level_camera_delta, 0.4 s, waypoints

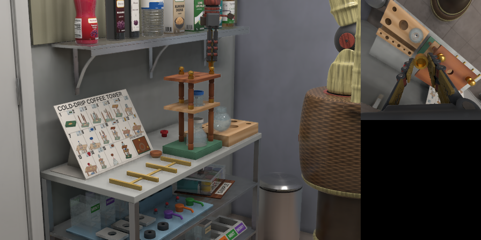R 129 271 2253, -1 100 0, 9 0 -100, 35. Base. Camera 657, 0 24 97, 100 0 0

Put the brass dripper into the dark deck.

R442492400499499500494 B500500500
